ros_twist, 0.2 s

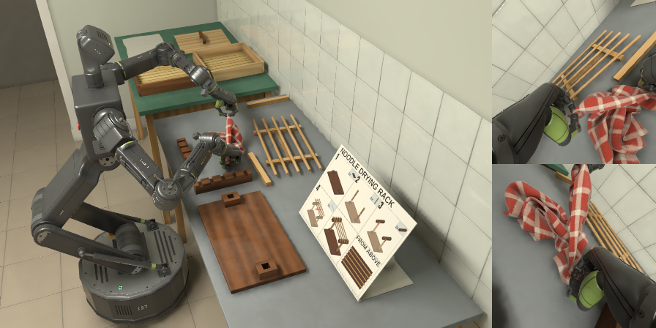R 475 -200 -2, 3 2 -100, 86 51 4, 0, tips 18 35 106, 20 49 107, 7 45 63, -10 42 57, -22 41 51. L 530 -17 125, 2 0 -100, -97 26 -2, 0, tips 18 -37 106, 19 -51 108, 6 -45 63, -10 -43 56, -22 -42 51. Base. Camera 61 -1750 1166, 24 77 -59, 95 -32 -3

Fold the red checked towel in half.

right_twist: {linear: {x: 0.001, y: -0.001, z: 0.080}, angular: {x: 0.00, y: 0.00, z: 0.00}}
right_gripper: {position: 0.000}
right_thumb: {thumb_x: 0.000, thumb_y: 0.000, thumb_z: 0.000}
right_index: {index_x: 0.000, index_y: 0.000, index_z: 0.000}
right_middle: {middle_x: 0.000, middle_y: 0.000, middle_z: 0.000}
right_ring: {ring_x: 0.001, ring_y: 0.005, ring_z: -0.005}
right_little: {little_x: -0.002, little_y: 0.005, little_z: -0.005}
left_twist: {linear: {x: 0.001, y: -0.001, z: 0.077}, angular: {x: 0.00, y: 0.00, z: 0.00}}
left_gripper: {position: 0.000}
left_thumb: {thumb_x: 0.000, thumb_y: 0.000, thumb_z: 0.000}
left_index: {index_x: 0.000, index_y: 0.000, index_z: 0.000}
left_middle: {middle_x: 0.000, middle_y: 0.000, middle_z: 0.000}
left_ring: {ring_x: 0.000, ring_y: 0.000, ring_z: 0.000}
left_little: {little_x: 0.000, little_y: 0.000, little_z: 0.000}
cmd_vel: {linear: {x: 0.000, y: 0.000}, angular: {z: 0.00}}
